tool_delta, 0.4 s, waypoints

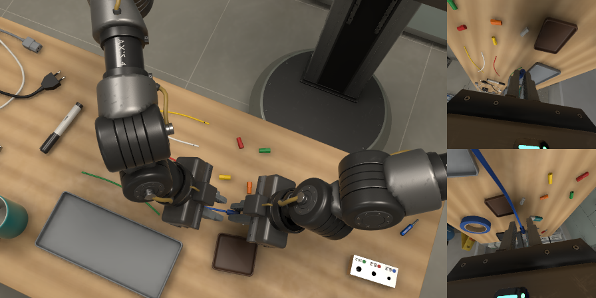R -13 772 139, 50 86 -11, 21 1 98, 22. L 23 768 129, -56 82 11, -21 -1 -98, 10. Camera 895, 0 95 31, 100 0 0

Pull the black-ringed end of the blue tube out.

R500500500500501500478 L500500500500500500490
